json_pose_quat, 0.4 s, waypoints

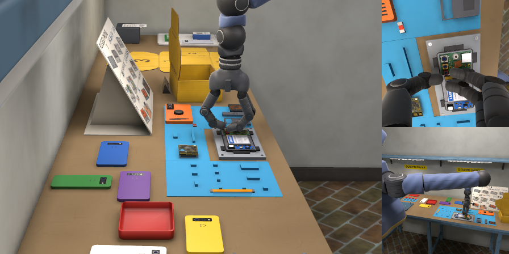R 774 -431 32, 0 0 -100, -100 -8 0, 8, tips 0 -16 159, 15 17 161, -15 11 158. Base. Camera 514 1229 622, 20 -92 -33, -97 -22 3
{"arm": {"position": [0.774, -0.431, 0.032], "rotation": [0.000, -0.736, 0.676, 0.001], "gripper": 0.008, "thumb": [0.000, -0.016, 0.159], "index": [0.015, 0.017, 0.161], "middle": [-0.015, 0.011, 0.158]}, "base": [0.000, 0.000, 0.000]}

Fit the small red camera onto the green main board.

{"arm": {"position": [0.774, -0.430, 0.033], "rotation": [0.001, -0.736, 0.677, 0.001], "thumb": [0.000, -0.015, 0.159], "index": [0.015, 0.016, 0.161], "middle": [-0.015, 0.012, 0.158]}}
